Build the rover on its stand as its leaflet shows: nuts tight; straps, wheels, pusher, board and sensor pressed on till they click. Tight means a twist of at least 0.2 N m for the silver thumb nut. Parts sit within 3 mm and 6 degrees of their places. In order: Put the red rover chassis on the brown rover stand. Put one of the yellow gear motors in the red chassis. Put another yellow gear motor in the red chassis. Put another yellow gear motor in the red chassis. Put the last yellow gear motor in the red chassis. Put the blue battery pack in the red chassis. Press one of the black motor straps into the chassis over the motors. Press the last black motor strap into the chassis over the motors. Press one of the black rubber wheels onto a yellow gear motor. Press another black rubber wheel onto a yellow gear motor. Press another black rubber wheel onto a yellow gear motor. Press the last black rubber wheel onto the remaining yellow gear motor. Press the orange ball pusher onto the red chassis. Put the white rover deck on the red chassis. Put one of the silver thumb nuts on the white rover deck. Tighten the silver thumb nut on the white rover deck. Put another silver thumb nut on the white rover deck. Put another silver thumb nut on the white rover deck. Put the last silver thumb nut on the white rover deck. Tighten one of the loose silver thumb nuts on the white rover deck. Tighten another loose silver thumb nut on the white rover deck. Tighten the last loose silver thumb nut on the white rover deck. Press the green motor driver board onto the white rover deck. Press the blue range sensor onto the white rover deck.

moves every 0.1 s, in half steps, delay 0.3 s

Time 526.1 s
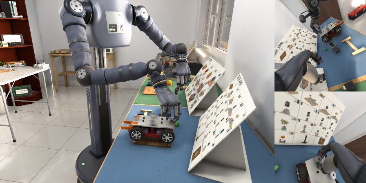C519 R533590424501600501542500409016t513531623i524564625m505562624r490542556l478542551e440553458 L556580498500600500507500600037t514480625i523427625m507427625r490460566l479461559e556540601

R506500501501604503500e598426482
R506500499501598503500i498487496m500493498e593416482
R505500496501590503500e590412492
R504500498501574503500e577416498
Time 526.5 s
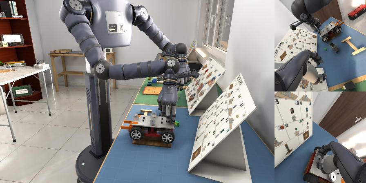C519 R533590425501600500456501410016t514533623i524564625m505563624r490543556l478542551e464544463 L556580498500600500507500600037t514480625i523427625m507427625r490460566l479461559e556539601

R503498499501542503500
R501498498t507518494m501494498
hold
hold
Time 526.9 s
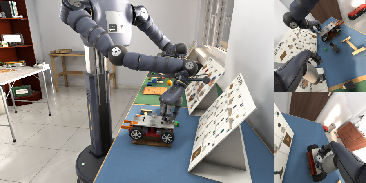C519 R534590425500600499418500443016t514533623i524565625m505563624r490543556l478542551e477531462 L556580499500600500507500600037t514480625i523427625m507427625r490460566l479461559e556539601

Rt506517494i498487496
Rm500495498
hold
Rt505516495
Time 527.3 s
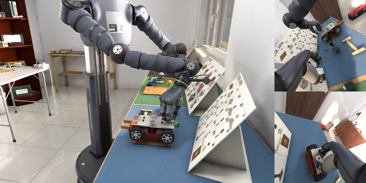C519 R533590425500600499417500445016t515533623i524565625m506563624r490543556l478542551e479529462 L556580498500600500507500600037t514480625i523427625m507427625r490460566l479461559e556539601

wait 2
Rt503509497i498493498m500497499
R503500499500496500500t500501500i500499500m500499500
R504498498500490500500t500499500i500501500m500501500e489502487
R502494497502480501500t500497500i500502500m500502500e481506477
R502494497502450501500t501497500i500503500m500504500e451518454
R500498500502420501500t501492500i500507500m500506500r500499502l500499501e423526434
R495502504502404501500i500505500m500506500r500499504l501498503
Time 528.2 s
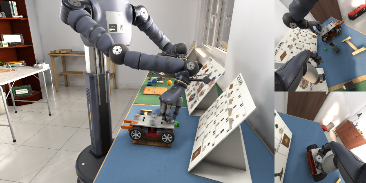C519 R534590425500600499419500442019t514531624i524566626m506564625r490543556l478542551e478529461 L556580499500600500507500600037t514480625i523427625m507427625r490460566l479461559e556539601

R493502503502400501500t500494501l501497504e409516435
R496500502502398501500m500502500r500499506l500499505
R497500501502398501500t500498500
R498500499500398500500t500499500r500499505l500500503
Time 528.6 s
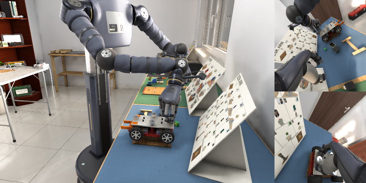C519 R534589424500600499459500409032t515524624i524572626m506571625r490542558l478541552e463534449 L556580498500600500507500600037t514480625i523427625m507427625r490460566l479461559e556539601

R498500499501398498500r499500502
R498498499501398498500r500500502l500500502
R499496497501398498500r500500501l500500501
R500498496501406498500e463452461
